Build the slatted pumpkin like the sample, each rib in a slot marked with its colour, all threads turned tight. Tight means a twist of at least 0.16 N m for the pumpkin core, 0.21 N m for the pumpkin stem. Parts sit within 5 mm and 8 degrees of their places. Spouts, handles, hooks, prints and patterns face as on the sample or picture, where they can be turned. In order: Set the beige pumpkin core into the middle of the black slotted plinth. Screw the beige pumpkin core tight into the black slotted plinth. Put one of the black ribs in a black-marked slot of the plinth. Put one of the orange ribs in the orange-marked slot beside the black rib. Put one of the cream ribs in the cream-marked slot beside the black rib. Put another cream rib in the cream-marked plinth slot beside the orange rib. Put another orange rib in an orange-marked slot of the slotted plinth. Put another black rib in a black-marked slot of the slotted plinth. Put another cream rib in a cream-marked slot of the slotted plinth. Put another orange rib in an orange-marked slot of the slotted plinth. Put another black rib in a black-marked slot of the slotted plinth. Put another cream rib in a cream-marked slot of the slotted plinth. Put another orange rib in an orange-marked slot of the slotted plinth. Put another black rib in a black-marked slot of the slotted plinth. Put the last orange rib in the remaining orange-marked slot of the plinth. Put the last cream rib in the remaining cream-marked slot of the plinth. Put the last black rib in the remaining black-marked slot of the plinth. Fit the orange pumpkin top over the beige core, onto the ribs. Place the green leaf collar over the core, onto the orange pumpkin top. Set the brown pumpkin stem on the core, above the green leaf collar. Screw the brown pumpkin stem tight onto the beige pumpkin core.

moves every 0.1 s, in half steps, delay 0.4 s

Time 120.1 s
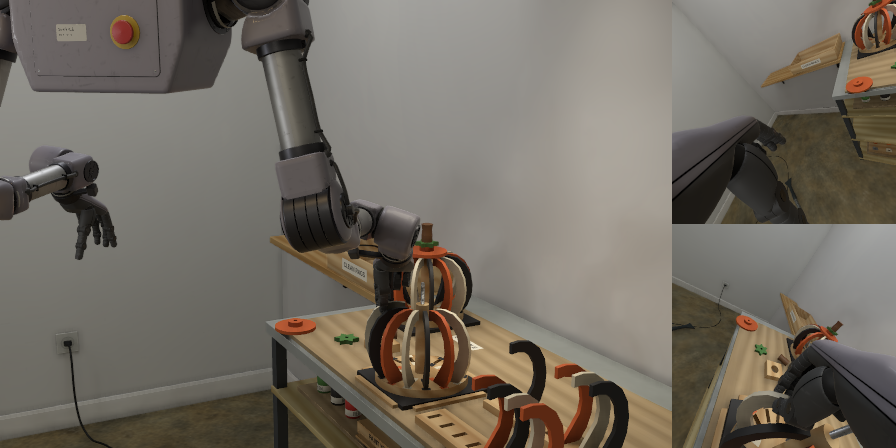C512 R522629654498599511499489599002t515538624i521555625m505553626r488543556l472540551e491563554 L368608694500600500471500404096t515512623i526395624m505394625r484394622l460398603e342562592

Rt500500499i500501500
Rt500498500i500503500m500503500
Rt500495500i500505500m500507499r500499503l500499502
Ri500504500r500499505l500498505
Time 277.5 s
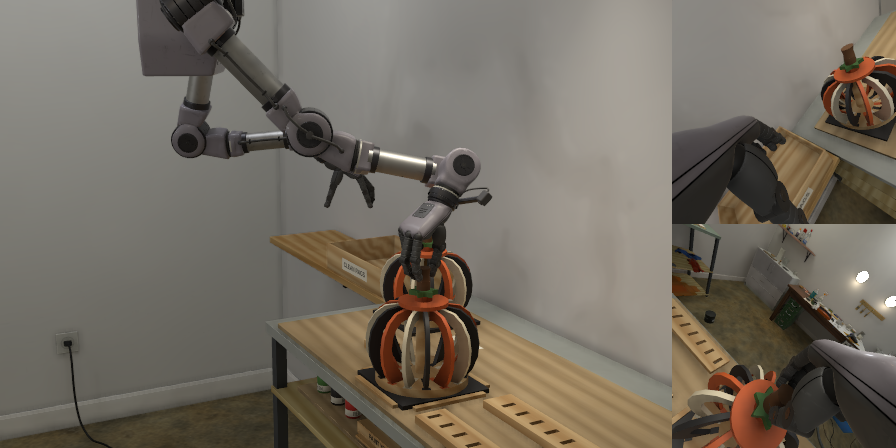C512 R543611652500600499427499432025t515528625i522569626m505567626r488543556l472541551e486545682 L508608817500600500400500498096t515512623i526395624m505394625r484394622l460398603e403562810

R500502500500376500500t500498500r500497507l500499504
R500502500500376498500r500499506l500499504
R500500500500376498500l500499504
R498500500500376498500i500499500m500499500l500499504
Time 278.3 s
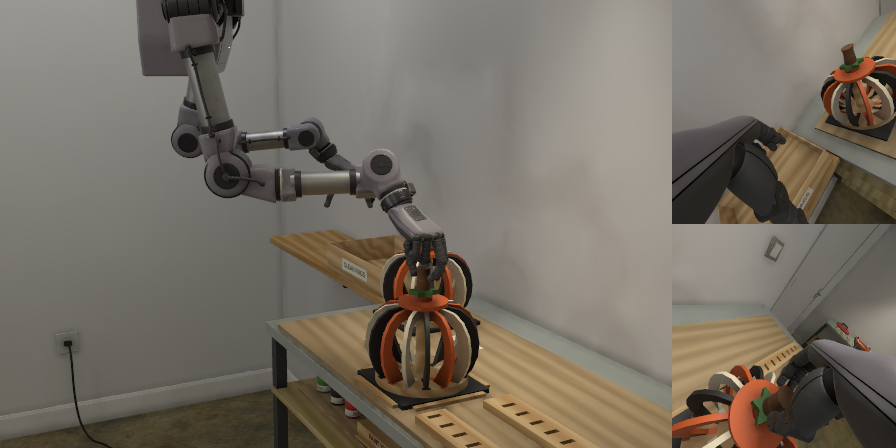C512 R542611652500600498579499438034t515522625i523572626m505571625r489540565l473539558e444565680 L508608818500600500400500498096t515512623i526395624m505394625r484394622l460398603e403562810

R500500500504442500500t500499500m500495500
R500500500502470500500i500498499m500495500
R500500500502488500500m500495500
Rm500495500
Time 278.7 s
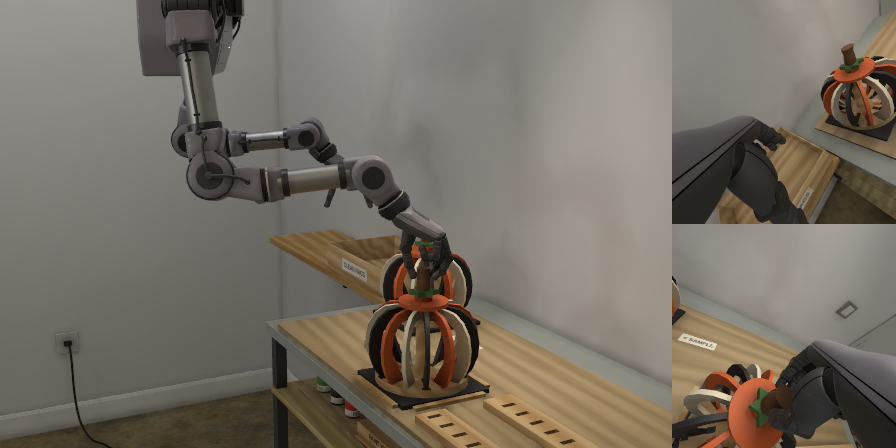C512 R542611651500600498599500511025t515526625i522566626m505567625r489540566l473538560e438565662 L508608817500600500400500498096t515512623i526395624m505394625r484394622l460398603e403562810

Rt500505499i500496499m500499499
Rt501509498i499494499m500498498r500500498l500500498
R498502500500504502500t501511498i499493499m500497498r500500497
R500500500500520500500l500500497
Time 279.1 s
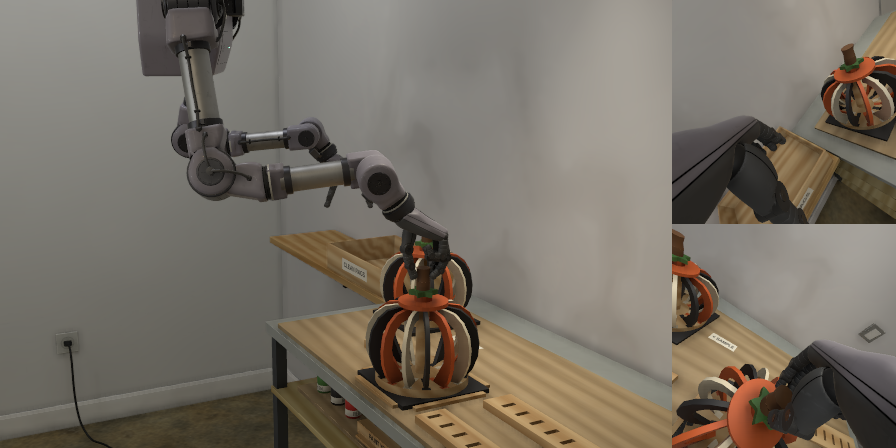C512 R542611651501600499595500530024t515525625i522565626m505562626r489540566l473538560e440563654 L508608817500600500400500498096t515512623i526395624m505394625r484394622l460398603e403562810

R500500502500540500500t501509498i499493498r500500497
R500500504500566498500r500500497l500500498
R500500504500586498500t502510498i499493498m500496499l500500498
R502498504500606498500t502511497i499492497m500495498r500500497l500500498
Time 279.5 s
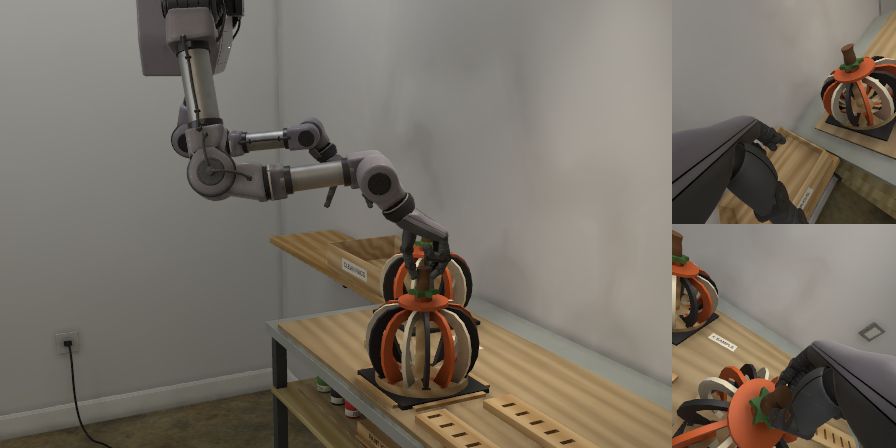C512 R542611651500600500596500528021t515527624i522564626m505561625r489540564l473538558e440562654 L508608817500600500400500498096t515512623i526395624m505394625r484394622l460398603e403562810

R502498504498616500500t503512497l500500498
R502498504498624500500r500501497l500501498
R504498504498624498500l500501498
R504498502498622500500t504512497r500501498l500501498
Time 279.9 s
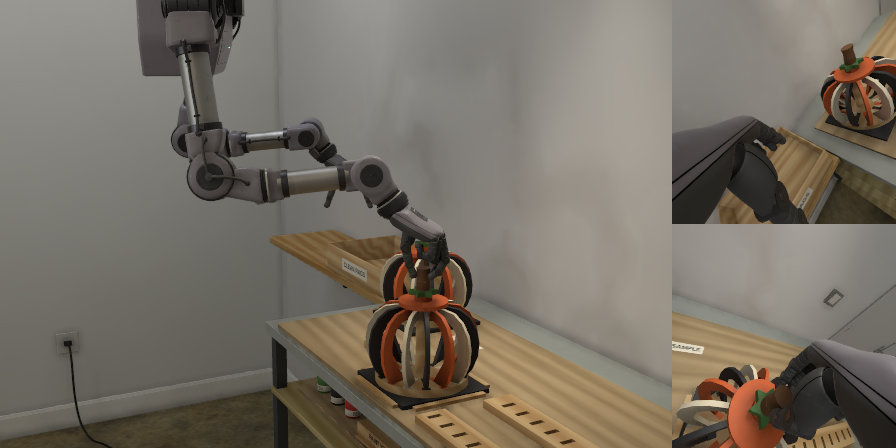C512 R542611651501600500598499478021t513527624i522564626m505561625r489540561l473538556e438565665 L508608817500600500400500498096t515512623i526395624m505394625r484394622l460398603e403562810

R504498502498626500500
R504496502498626500500
R506496502500626500500r500501499l500501499
R506498500500626500500
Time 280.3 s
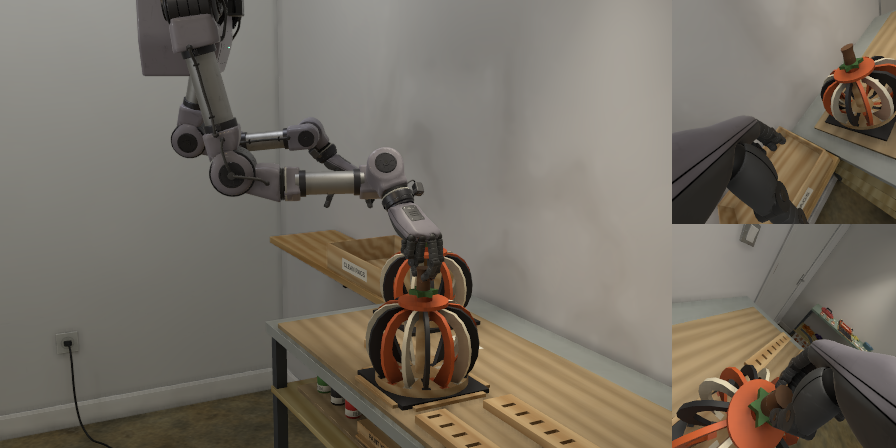C512 R542611651501600499548499413021t513527624i522563625m505561625r488541558l473539553e446565682 L508608817500600500400500498096t515512623i526395624m505394625r484394622l460398603e403562810

R506498498500622500500
R504498498500616500500
R506498498502604500500
R506498498502582500500
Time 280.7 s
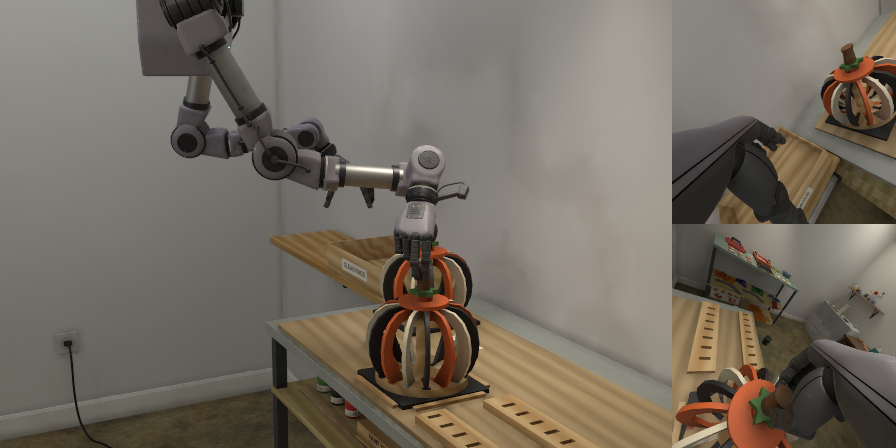C512 R542611652500600499464499407020t514527624i522564625m505561625r488541557l472539552e468557686 L508608817500600500400500498096t515512623i526395624m505394625r484394622l460398603e403562810

R506498496502560498500
R506500498502534498500
Rt504510498i499490498r500501499
R506498496
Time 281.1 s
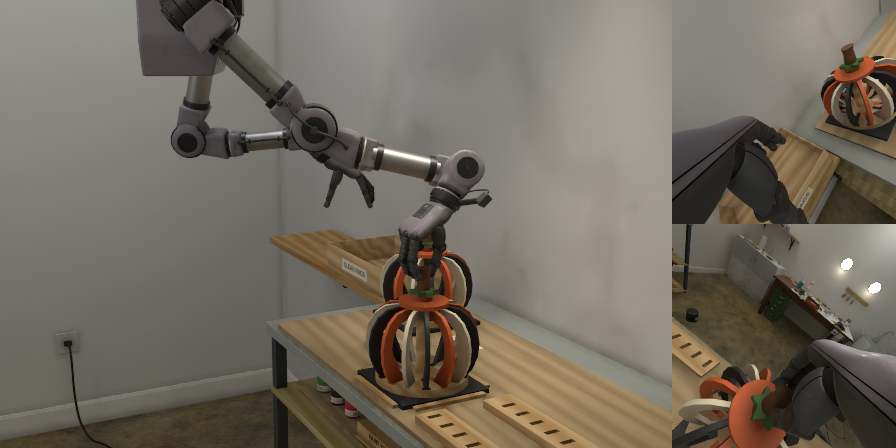C512 R542611652499600499409499458020t514528624i522564625m505562625r488542556l472540551e488543681 L508608818500600500400500498096t515512623i526395624m505394625r484394622l460398603e403562810

hold
hold
hold
hold
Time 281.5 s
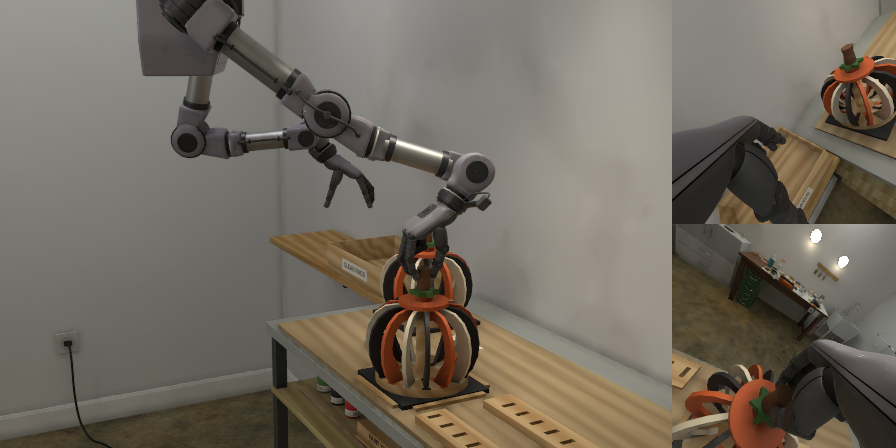C512 R542611652499600499403499477020t514528624i522565626m505562625r488542556l472540551e495535678 L508608818500600500400500498096t515512623i526395624m505394625r484394622l460398603e403562810

R504500498500482500500t503508499i499492498m500495499
R504502498500460500500t501503499i500497499m500498499
R502502502500436500500t499500500i500501500m500501500
R502500500500418500500t499499500
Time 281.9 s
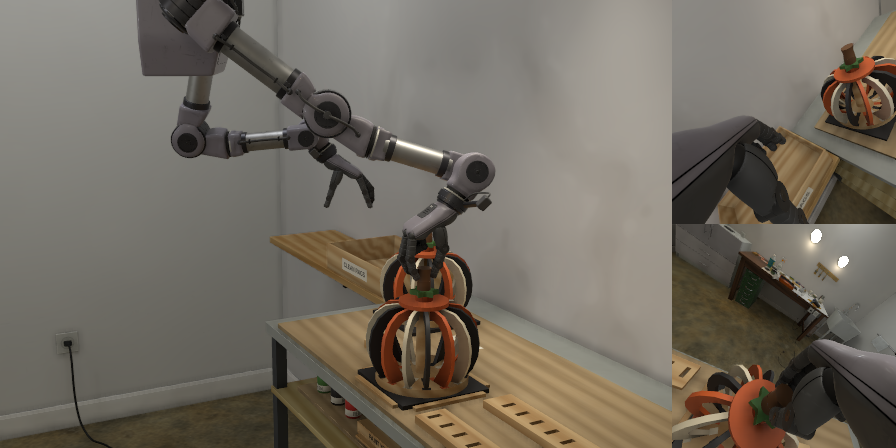C512 R542611652499600500403499477020t515528624i522565626m505562625r488543555l472540551e495535678 L508608818500600500400500498096t515512623i526395624m505394625r484394622l460398603e403562810

R502500500500400500500t500499500m500500499
R502500500500390500500t500498500i500501500m500500499
R500500502500384500500t500496500i500503500m500501499
R500500500498384500500t500494500i501506500m500506500r500499503l500499502
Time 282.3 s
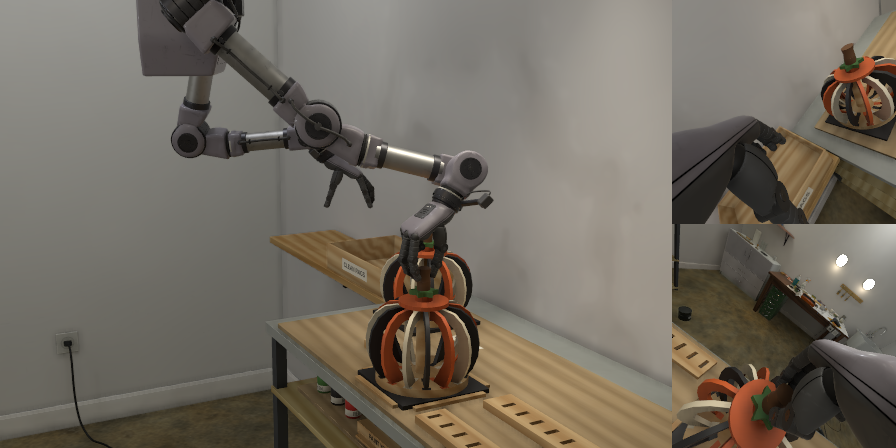C512 R542611652499600499415499448023t515527624i522566626m505564626r488543555l472540551e490541680 L508608818500600500400500498096t515512623i526395624m505394625r484394622l460398603e403562810

R500500500498384498500t500496500i500505499m500507499r500499505l500499504
R500500502500382498500t500499500i500502499m500505500r500499505l501498505
R498500500500386498500m500501500r500499505l500499505
R500500500500384498500r500499505l500499504
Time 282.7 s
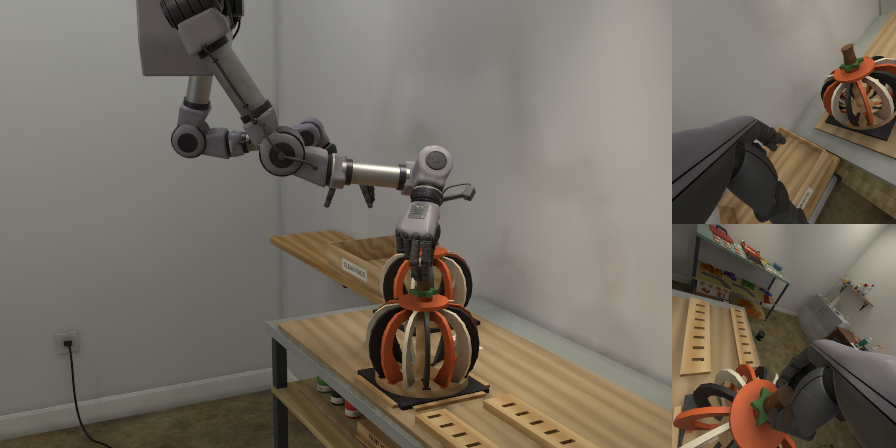C512 R543611652499600499474499403028t515525624i522568626m505566625r488543555l472540551e471555686 L508608817500600500400500498096t515512623i526395624m505394625r484394622l460398603e403562810

R498502500500384498500r500499505
R500500500500384500500t500502500i500498500m500499500l500500502
R500498498502392500500t500505500i500495500m500495500
R500498498502406500500
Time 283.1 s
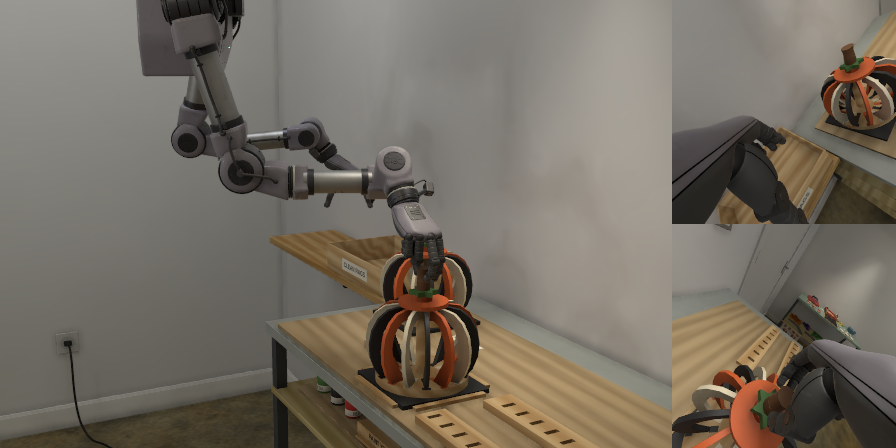C512 R543611652500600499552499415034t515522624i523571625m505572625r489541562l473538557e450564684 L508608818500600500400500498096t515512623i526395624m505394625r484394622l460398603e403562810

R500498498502424500500t500504500i500495500m500495500
R500500500504444500500t500499500i500495500m500495500
R502500500504468500500i499495500m500495500
Ri500500499m500495500
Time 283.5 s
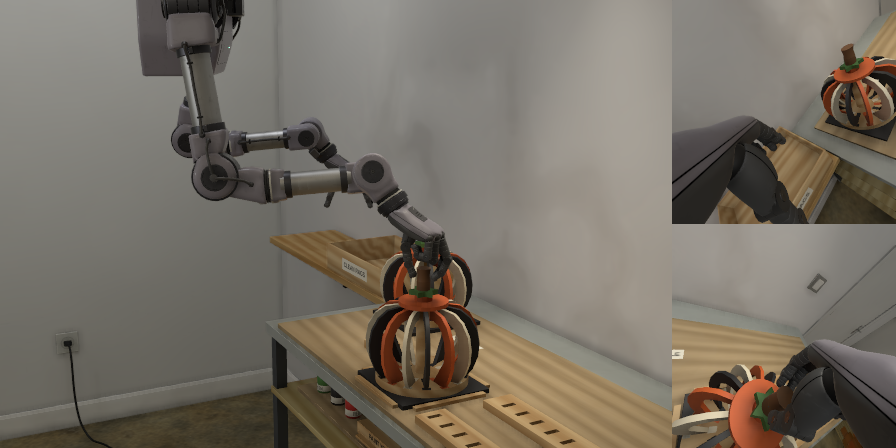C512 R542611652500600499597499476029t515525624i522568625m505569625r489540566l473538560e439566671 L508608818500600500400500498096t515512623i526395624m505394625r484394622l460398603e403562810

Ri500501500m500495500
Rt501504499i500497499m500499499
Rt501508498i499494499m500498498r500500498l500500498
Rt501506499r500500497
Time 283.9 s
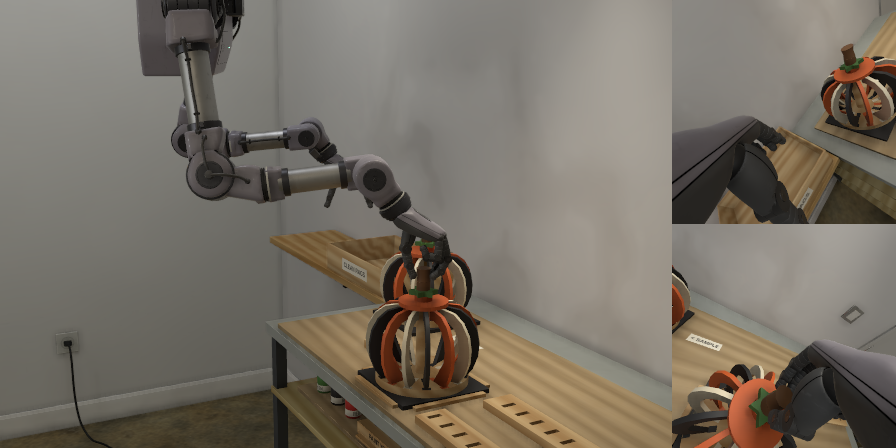C512 R542611652500600499600500509024t515524624i522564626m505563625r489541566l473538560e438564660 L508608817500600500400500498096t515512623i526395624m505394625r484394622l460398603e403562810

R498502500t500506499m500497499l500500497
R496502502t500507499r500500497
Rt501508499i500495499m500496499r500500497l500500498
Ri499494499l500500498
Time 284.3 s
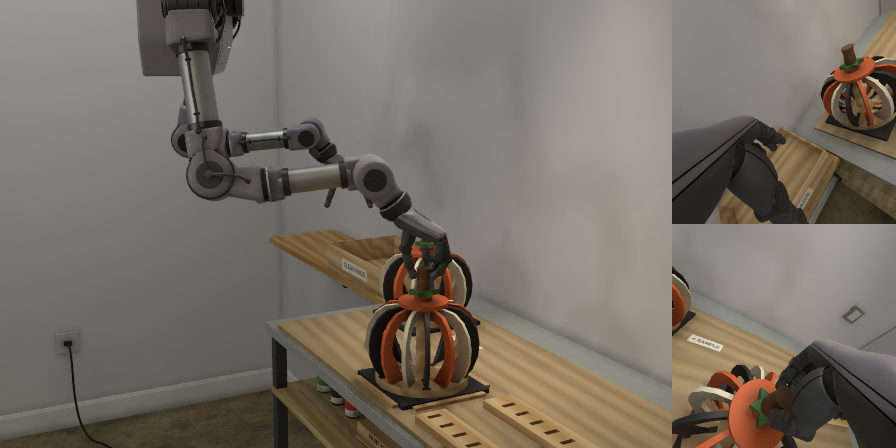C512 R542611652500600500600500509022t515526624i522564625m505562625r489541565l473538559e438564659 L508608817500600500400500498096t515512623i526395624m505394625r484394622l460398603e403562810

Rt501508498i499493498m500495498r500500497l500500498
Rt501510498i499492498m500494498l500500498
Rr500501497l500501498
R498502500500512500500l500501498
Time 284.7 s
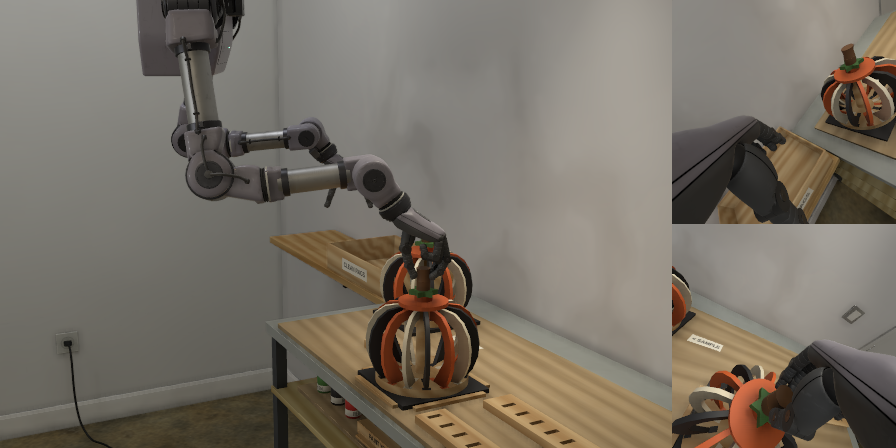C512 R542611652500600500600500509022t515527624i522564626m505562625r489541561l473538556e438564659 L508608817500600500400500498096t515512623i526395624m505394625r484394622l460398603e403562810

R498502502500532500500r500501498l500501498
R500500502500556500500
R500500502500576500500
R500500504498598500500r500501499l500501499
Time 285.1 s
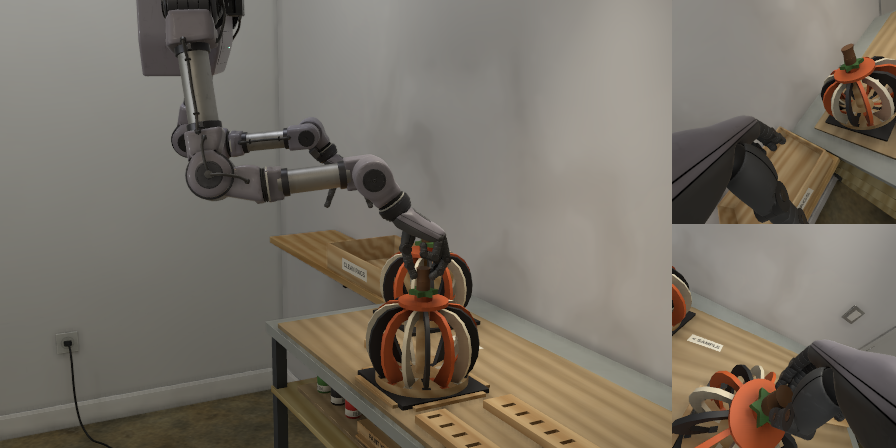C512 R542611652500600500600500509021t515527624i522564626m505562625r488541558l473538554e438564659 L508608817500600500400500498096t515512623i526395624m505394625r484394622l460398603e403562810

R500500504498610500500
R500502504498608500500
R502502502500602500500
R502502502500584500500
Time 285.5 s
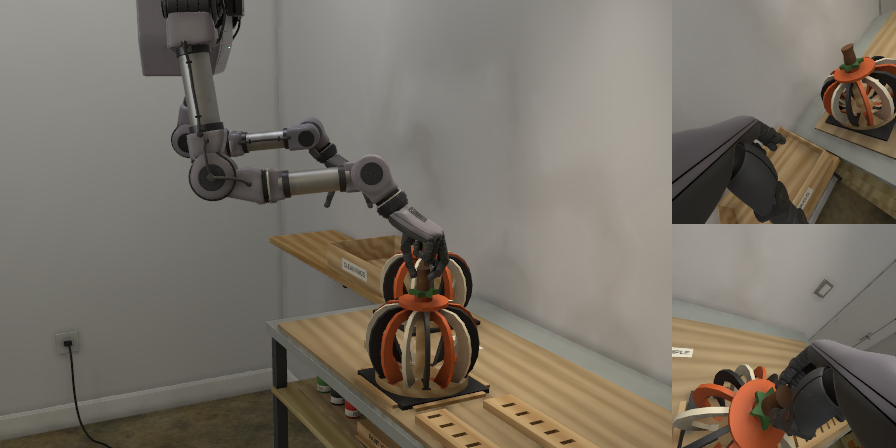C512 R542611652500600500594500466021t514527624i522564626m505562625r488542556l473539552e438566668 L508608817500600500400500498096t515512623i526395624m505394625r484394622l460398603e403562810

R500502502500564500500
R500502502500538502500t504510498
R500502504500516502500
hold
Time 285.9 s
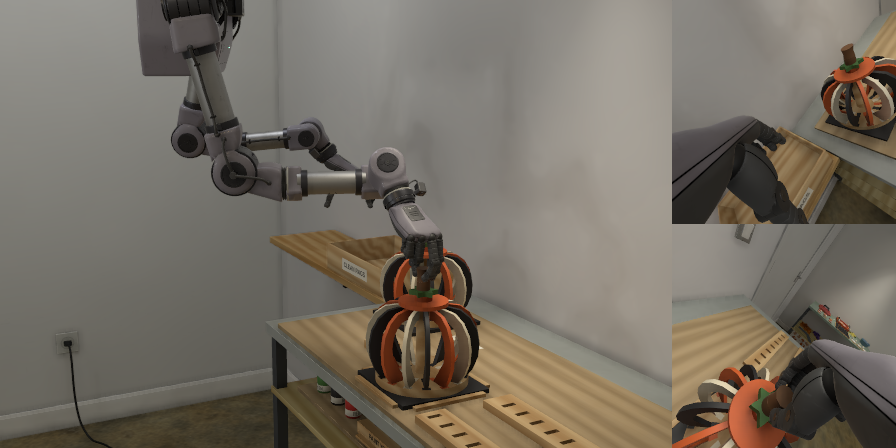C512 R542611652501600500548500412021t513527624i522563626m505562625r488543556l472540551e447565682 L508608817500600500400500498096t515512623i526395624m505394625r484394622l460398603e403562810

hold
R502502502502504500500
R502502502502508500500t504519494i499488496m500491496r500500501
R502502502500512500500t506531488i499482493m500485493
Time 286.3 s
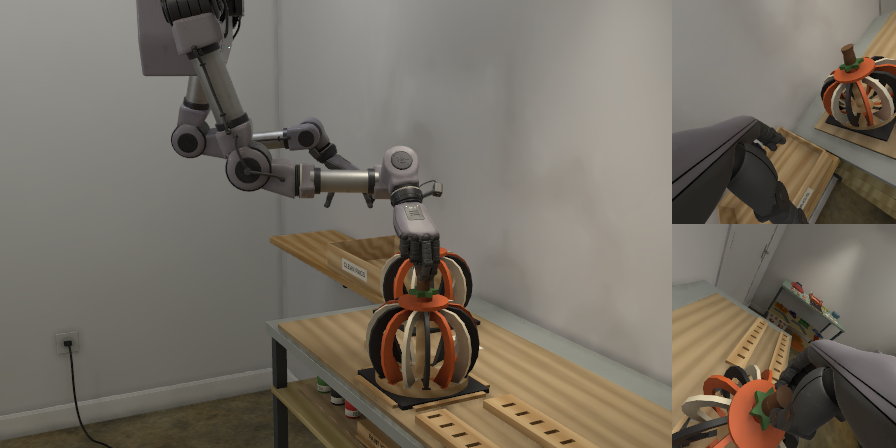C512 R542611652500600499527499404021t514527624i522563626m505562625r488543556l472540551e454563685 L508608817500600500400500498096t515512623i526395624m505394625r484394622l460398603e403562810

R500502502500516500500t506534485i498480492m500484492
R500502502500520500500t506535485i498479492m500482492
R502502502500520500500r500500499
R502500502500520500500
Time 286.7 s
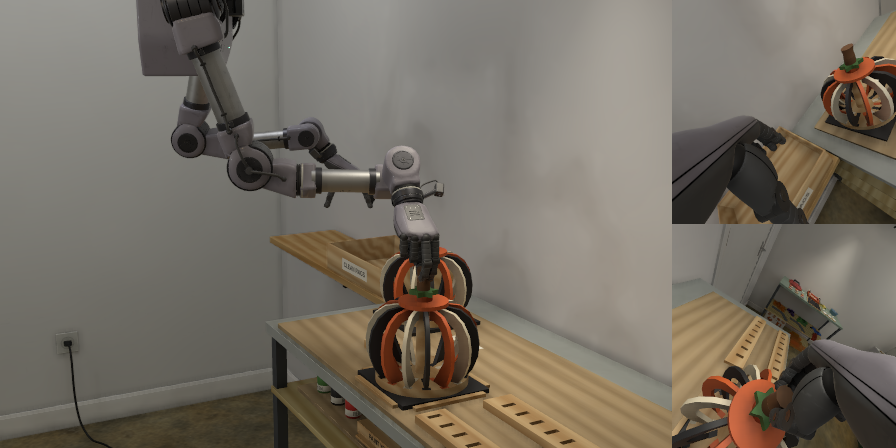C512 R542611651500600500523500403020t514527624i522563626m505562625r488543556l472540551e455562685 L508608817500600500400500498096t515512623i526395624m505394625r484394622l460398603e403562810

R500500502502520500500
R500502500502520500500
R502502500500520500500
R502502502500520500500
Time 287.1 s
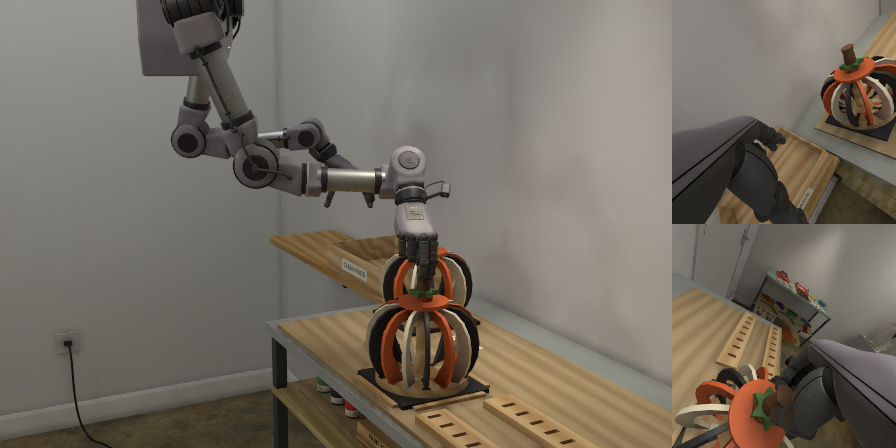C512 R542611652500600499510499401019t513528624i522563625m505562625r488543556l472540551e458561686 L508608817500600500400500498096t515512623i526395624m505394625r484394622l460398603e403562810

R500502502500520500500t508535485i498479492
R500502502502520500500
R500502502502520500500
R502502500502520500500
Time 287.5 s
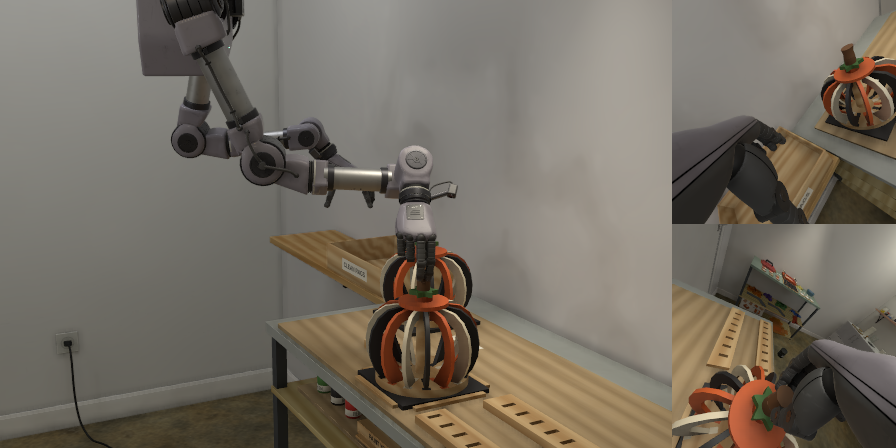C512 R542611652500600499497499400019t513528624i522563625m505562625r488543556l472540551e461560686 L508608817500600500400500498096t515512623i526395624m505394625r484394622l460398603e403562810

R502502502500520500500
R502502502500520500500
R500502502500520500500t509535485
R500502500502522500500
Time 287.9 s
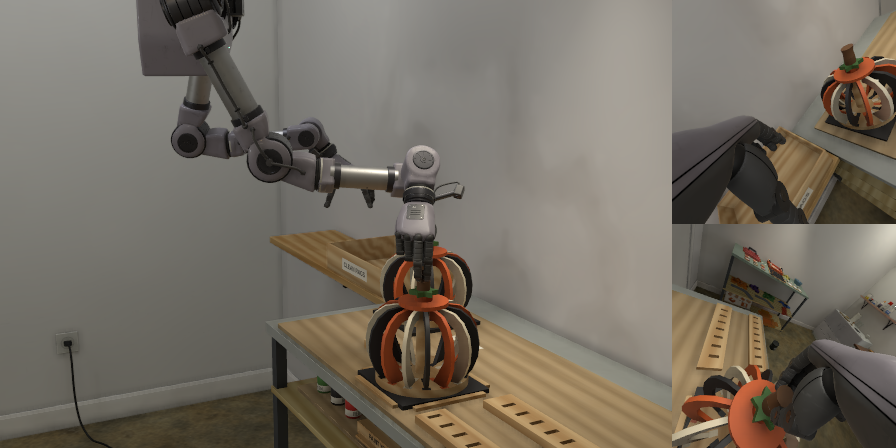C512 R542611652500600500483500401019t513528624i522563626m505562625r488543556l472540551e465558686 L508608817500600500400500498096t515512623i526395624m505394625r484394622l460398603e403562810

R502502500502520500500
R502502502500516500500
R502502502500510500500
R502502502502508500500
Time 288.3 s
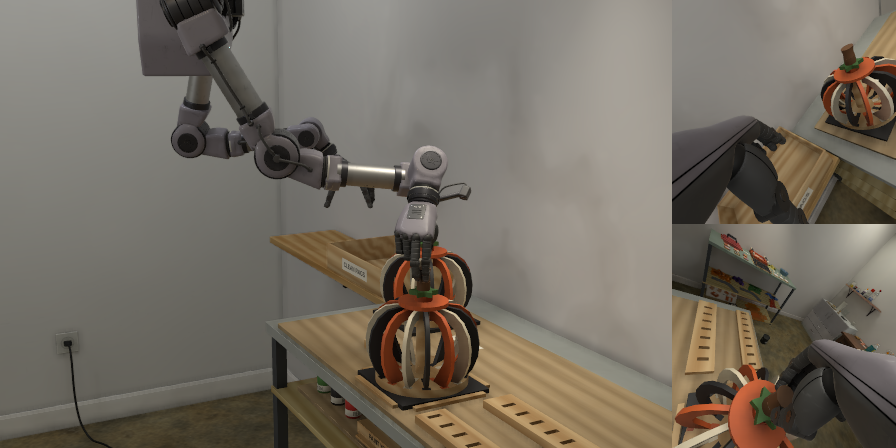C512 R542611652500600499469499405019t513528624i522563626m505562625r488543556l472540551e469556686 L508608817500600500400500498096t515512623i526395624m505394625r484394622l460398603e403562810

R502502500502508500500
R500502502500508500500t510535485i498478491
R500502502500508500500
R502502502500508500500
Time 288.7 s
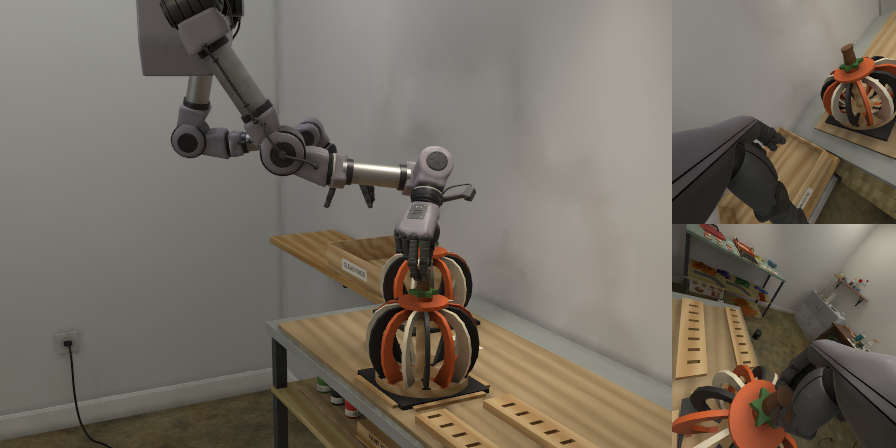C512 R542611651500600499461499408019t513528624i522563626m505562625r488543556l472540551e472555686 L508608817500600500400500498096t515512623i526395624m505394625r484394622l460398603e403562810

R502502500502508500500
R502502500502508498500
hold
R502500502500506500500
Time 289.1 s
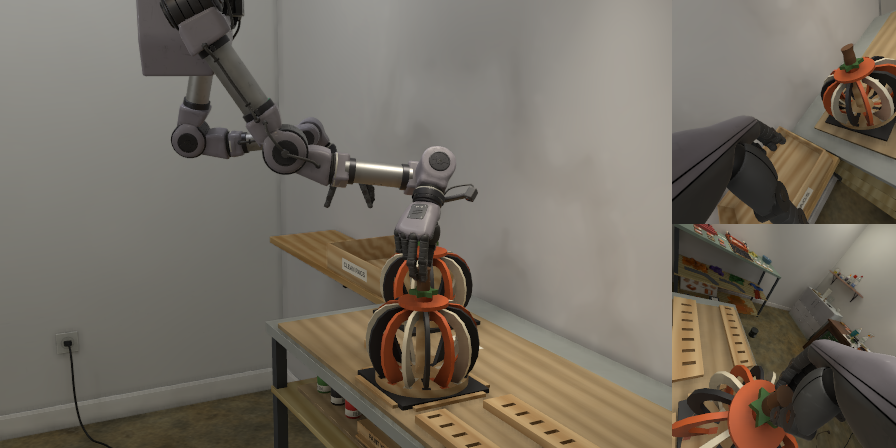C512 R542611651500600499456499410019t513528624i522563626m505561625r488543556l472540551e473554685 L508608817500600500400500498096t515512623i526395624m505394625r484394622l460398603e403562810

R502500502500508500500
R502502500500508500500
R502502500500508500500
R502500500500508500500t511536484m500483492
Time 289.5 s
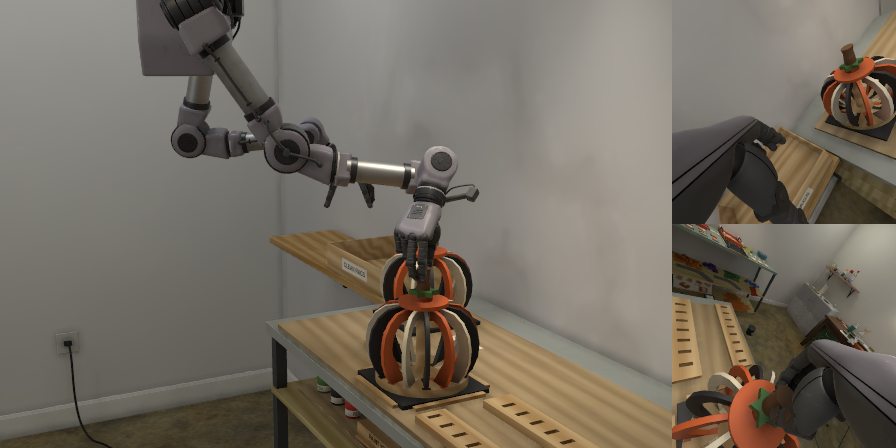C512 R542611651500600500453500412019t513528624i522563626m505561625r488543556l472540551e474554685 L508608817500600500400500498096t515512623i526395624m505394625r484394622l460398603e403562810

R502502500502508500500
R502502500502508500500
R502500500500508498500
R502500500500508498500
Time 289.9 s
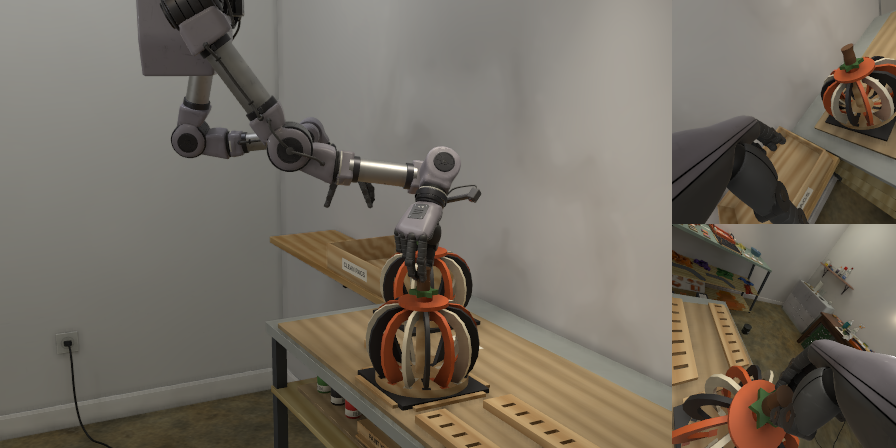C512 R542611651500600499448499414019t513528624i522563626m505561625r488543556l472540551e475553685 L508608817500600500400500498096t515512623i526395624m505394625r484394622l460398603e403562810

R500500500500498500500
R502500500
hold
Rm500485493
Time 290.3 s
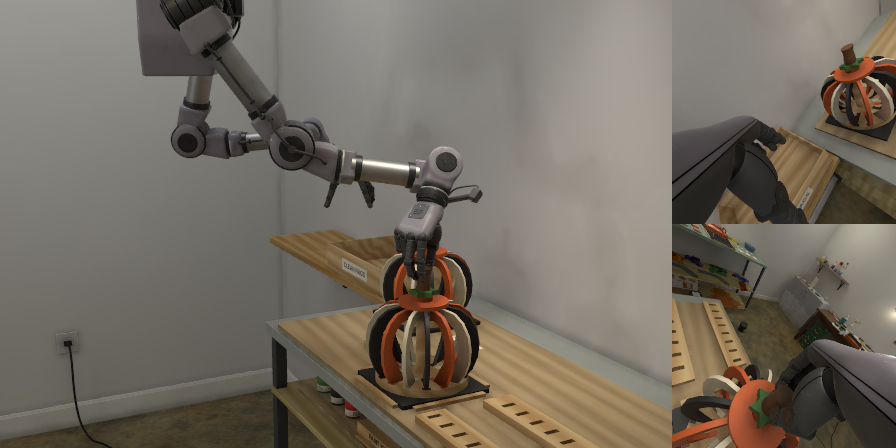C512 R542611652500600499444499417019t514528624i522563626m505561625r488543556l472540551e476552685 L508608817500600500400500498096t515512623i526395624m505394625r484394622l460398603e403562810

hold
R502500500500504500500
R500500500500510500500
R500500500500514500500
R502500500500514500500
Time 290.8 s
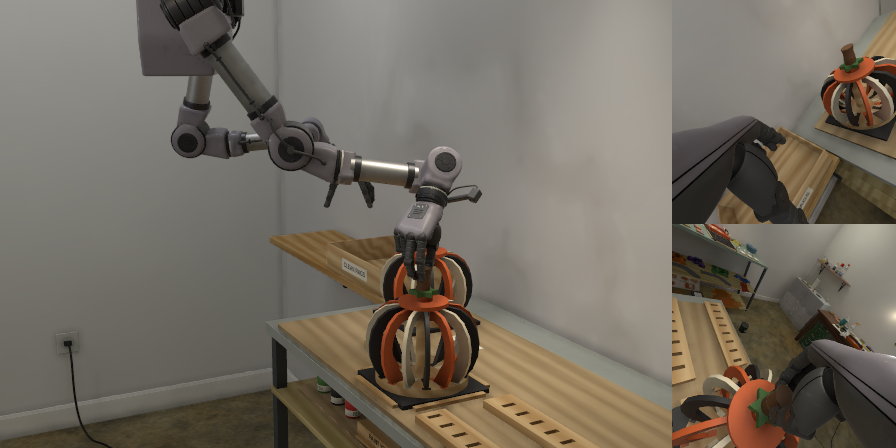C512 R542611652500600499446499416019t515528624i522563626m505561625r488543556l472540551e476552685 L508608817500600500400500498096t515512623i526395624m505394625r484394622l460398603e403562810

R502500500500512500500
hold
hold
R500500498502504500500
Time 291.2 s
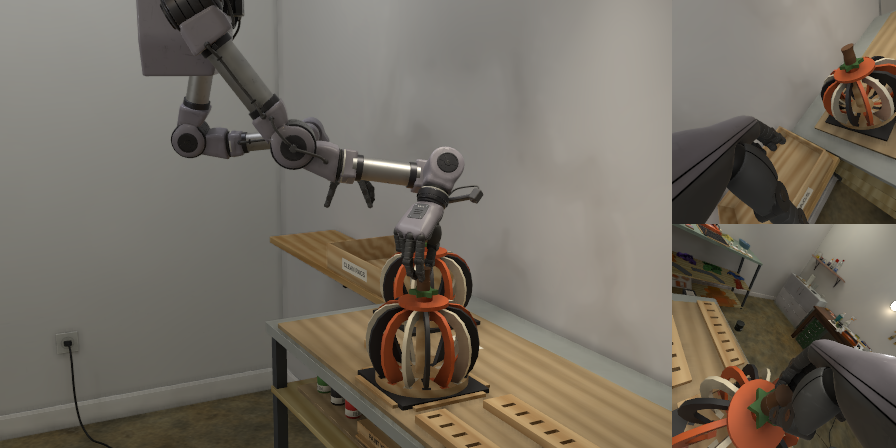C512 R542611652500600499441499419019t515528624i522563626m505560625r488543556l472540551e477551684 L508608817500600500400500498096t515512623i526395624m505394625r484394622l460398603e403562810

R500500498502508500500
R500500500500508500500
R500500500500508500500
hold
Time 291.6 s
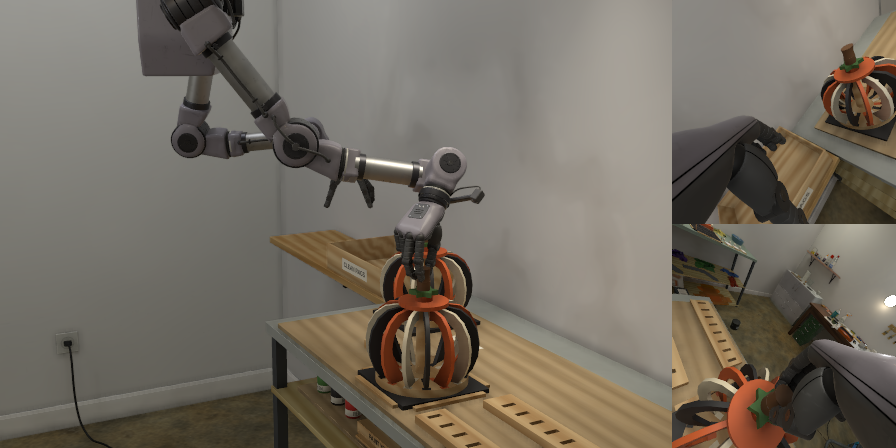C512 R542611652499600499438499421019t515528624i522563626m505560625r488543556l472540551e478551684 L508608817500600500400500498096t515512623i526395624m505394625r484394622l460398603e403562810

R502500498i498476490m500487494
hold
hold
R502500498500506500500
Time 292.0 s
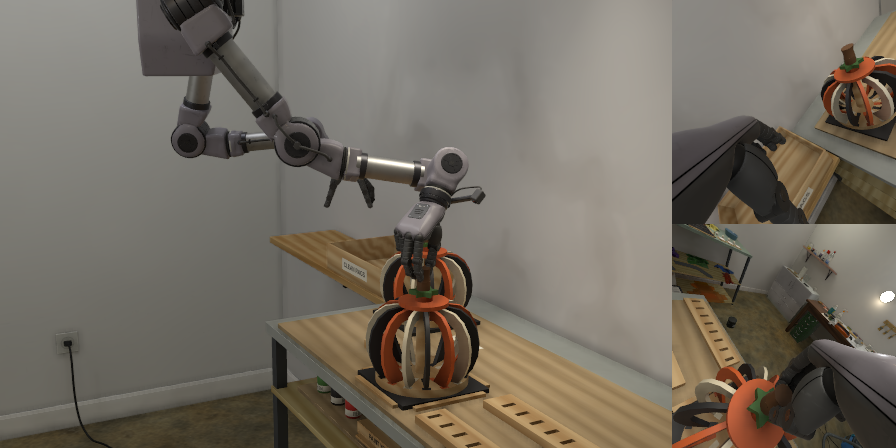C512 R541611652499600500435500424018t515528624i522563626m505559625r488543556l472540551e479550684 L508608818500600500400500498096t515512623i526395624m505394625r484394622l460398603e403562810

R500500500500510500500
R500500500500512500500
R500500500500510500500
hold
R502500498500504500500
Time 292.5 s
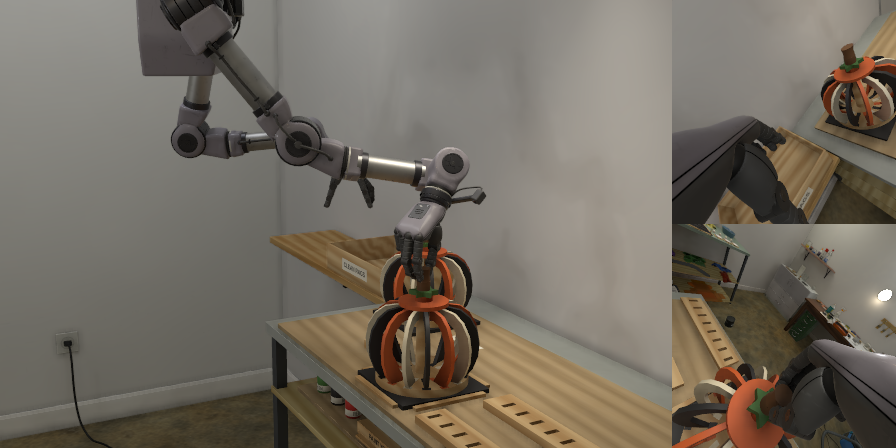C512 R541611652499600500433500426018t515528624i522563626m505559625r488543556l472540551e480550684 L508608818500600500400500498096t515512623i526395624m505394625r484394622l460398603e403562810

hold
hold
R500500500500506500500
R500500500500510500500
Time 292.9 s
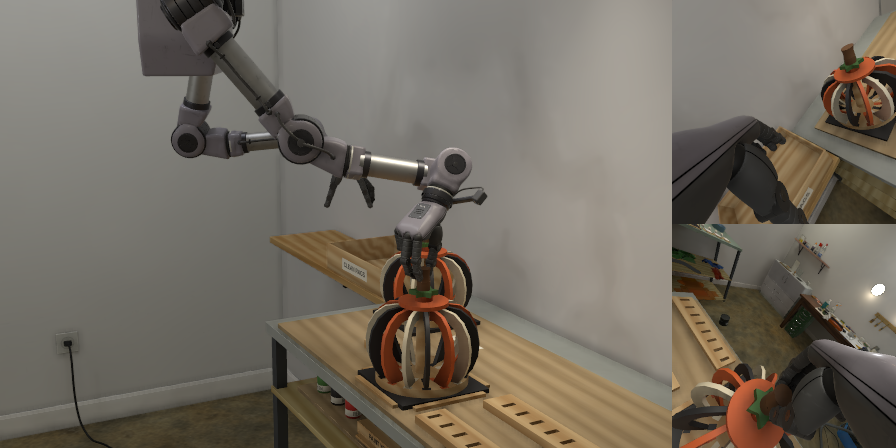C512 R541611652499600500430500429018t515528624i522563626m505559625r488543556l472540551e481549683 L508608817500600500400500498096t515512623i526395624m505394625r484394622l460398603e403562810

R500500500500510500500
R500500500500510500500
hold
hold
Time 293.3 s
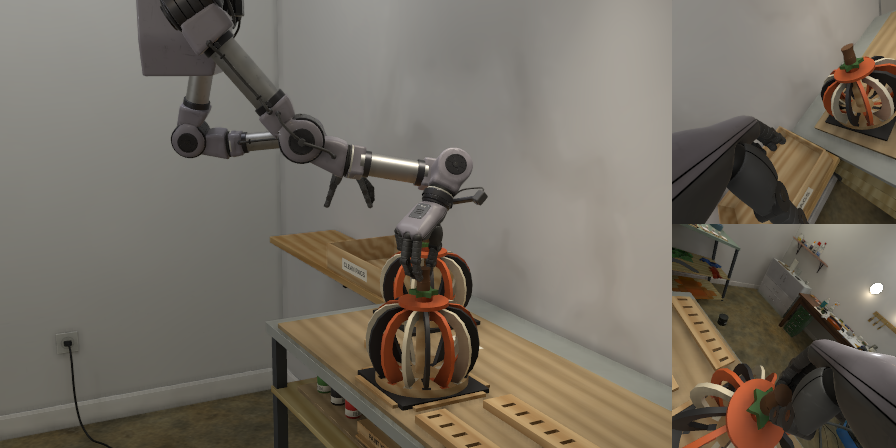C512 R541611652499600500428499430018t514528624i522563626m505559625r488543556l472540551e481548683 L508608817500600500400500498096t515512623i526395624m505394625r484394622l460398603e403562810

R500500500500506500500
R500500500500510500500m500489495
R500500500500512500500
R500500500500510500500
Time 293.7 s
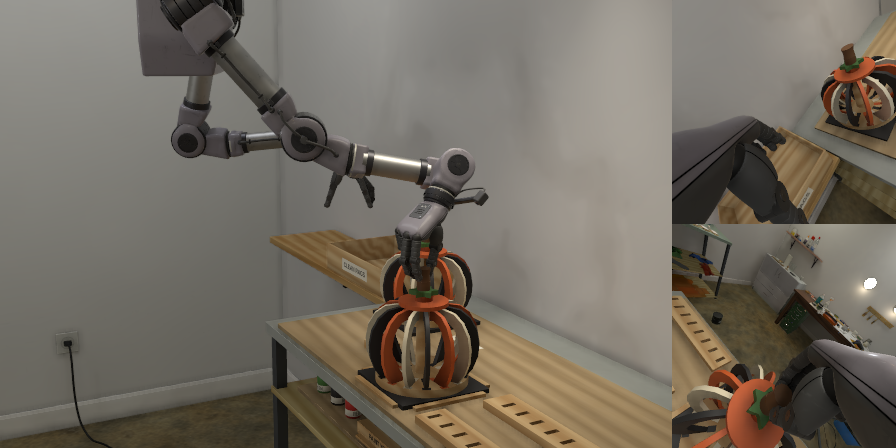C512 R541611652499600500425499434018t514528624i522563626m505559625r488543556l472540551e483547683 L508608817500600500400500498096t515512623i526395624m505394625r484394622l460398603e403562810

hold
hold
hold
hold
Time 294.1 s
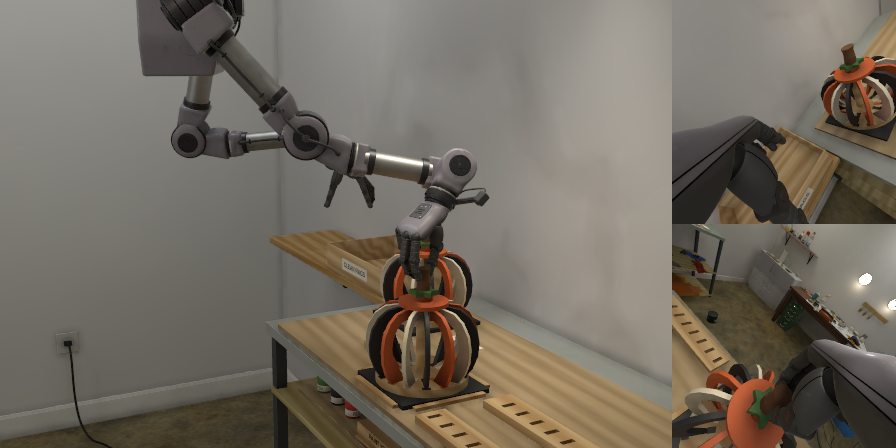C512 R541611652499600500422499438018t514528624i522563626m505559625r488543556l472540551e484547682 L508608817500600500400500498096t515512623i526395624m505394625r484394622l460398603e403562810

hold
R500498498
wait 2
R500500498t506519495i499487496m500494498
R500502498t500501500i500499500m500499500
Rt500499500i500501500m500501500
hold
Rt501500500i500501500m500501500
R502500500500496500500i500501500m500501500
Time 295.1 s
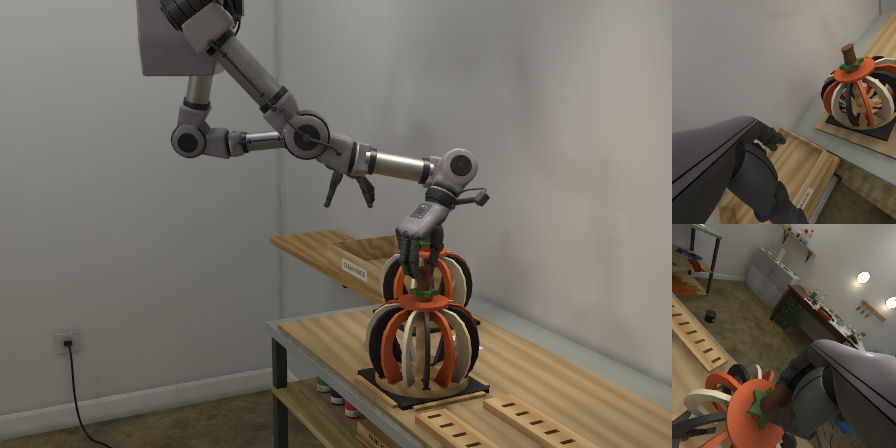C512 R541611652499600500421499439019t514527624i522563626m505559625r488543556l472540551e484546682 L508608818500600500400500498096t515512623i526395624m505394625r484394622l460398603e403562810

R500498498500472500500t501497499i500505499m500505499r500500501
R500498498500448500500t501494499i501507499m500512499r500498505l500499504
R498500500500456500500t501493500i501508500m500515499r500499505l501498505
Rt500496500i500505500m500509500r500499505l501498506
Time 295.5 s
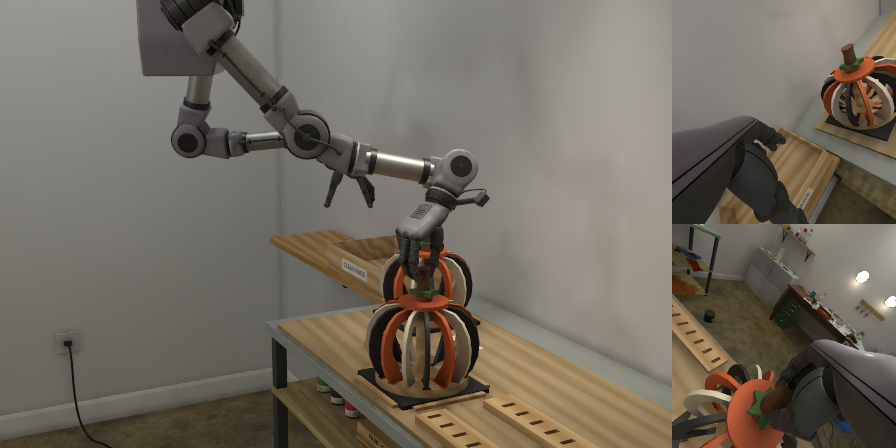C512 R541612652499600500421500439023t514525625i522565626m505561625r488543556l472540551e484546682 L508608817500600500400500498096t515512623i526395624m505394625r484394622l460398603e403562810

Rt500500501i500502500m500502501r500499505l500499504
Rr500499505l500500503
R500498500l500500502
R500484500t500501500
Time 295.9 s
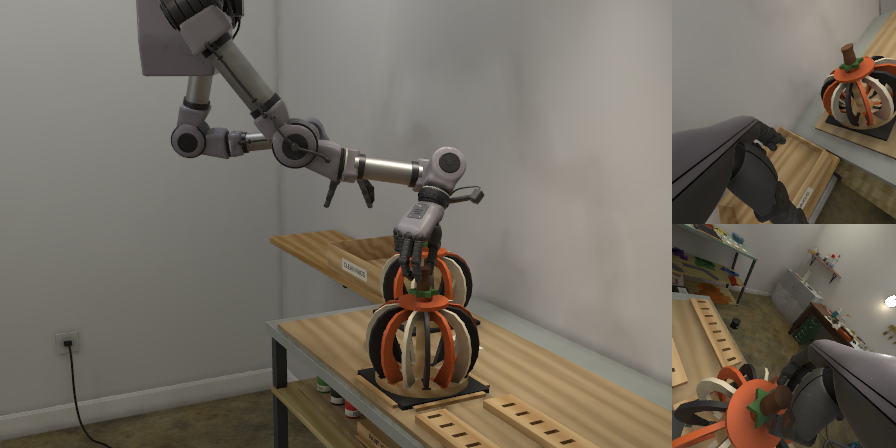C512 R541611652499600500439500420039t515519624i523573626m505574625r488541560l473538555e478551684 L508608818500600500400500498096t515512623i526395624m505394625r484394622l460398603e403562810

R500468500r500500501
R496454502
R490446503500496500500t500499500i500501500m500501500
R473442508500484500500t500495500i500505500m500505500
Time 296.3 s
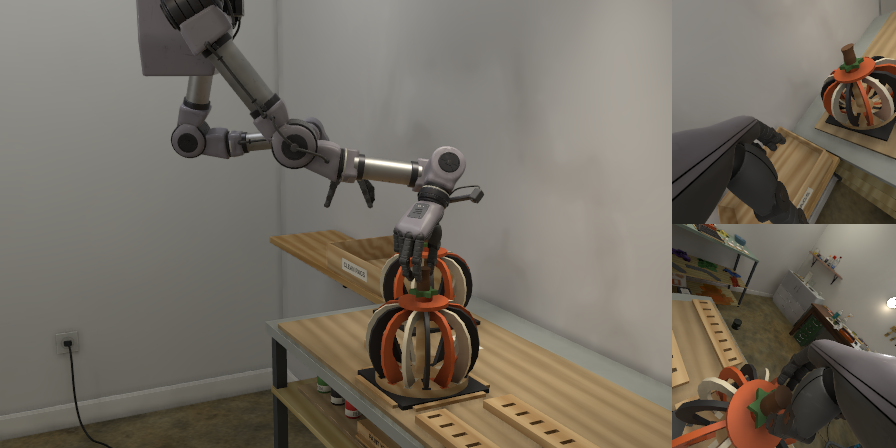C512 R542611652499600500439500420039t515520625i523574625m505574625r489540565l473538559e478551684 L508608817500600500400500498096t515512623i526395624m505394625r484394622l460398603e403562810

R453442512500472502500t500492500i501508500m500508500
R437442515500464502500t500490500i501509500m500510500
R434444517500462500500
R445456514500470500500
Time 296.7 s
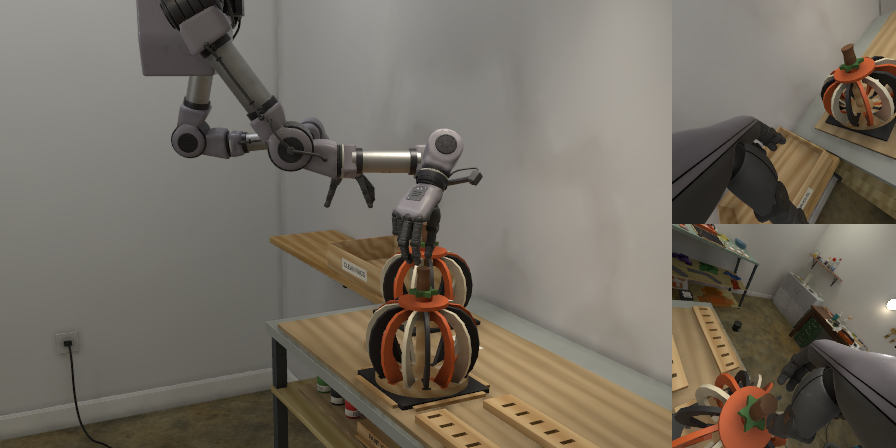C512 R540601652500600500441500419039t515520625i523574625m505574626r489540566l473538559e476552684 L508608817500600500400500498096t515512623i526395624m505394625r484394622l460398603e403562810

R461470509498480502500
R482484505498490502500
R494496502
hold
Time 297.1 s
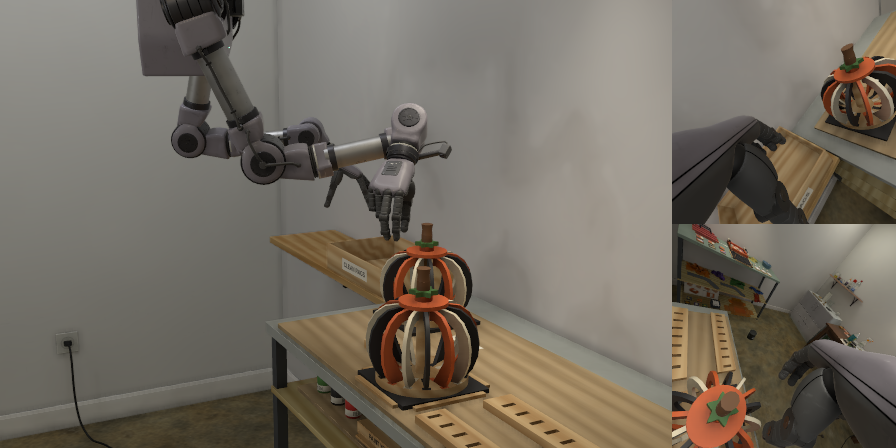C512 R528589655500600500463500407059t515510625i524583625m505584626r489540566l473538559e461560689 L508608817500600500400500498096t515512623i526395624m505394625r484394622l460398603e403562810

hold
hold
hold
hold
